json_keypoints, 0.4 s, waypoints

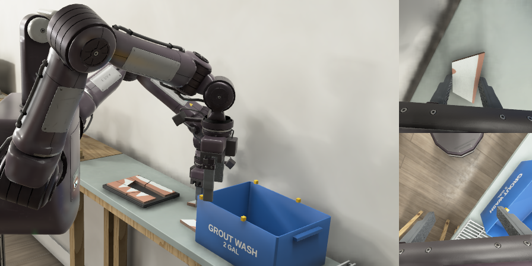R 449 -105 271, 0 0 -100, 31 95 0, 110. L 490 397 18, 0 0 -100, -49 -87 0, 46. Base. Camera 290 -1174 695, 11 96 -27, 99 -10 5
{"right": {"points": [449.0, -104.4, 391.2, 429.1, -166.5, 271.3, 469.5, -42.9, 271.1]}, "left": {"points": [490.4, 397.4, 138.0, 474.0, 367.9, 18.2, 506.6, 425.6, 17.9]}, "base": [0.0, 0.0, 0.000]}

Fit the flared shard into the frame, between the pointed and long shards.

{"left": {"points": [490.6, 397.2, 150.2, 476.6, 372.4, 30.2, 504.2, 421.7, 30.1]}, "base": [-0.1, 0.1, 0.000]}
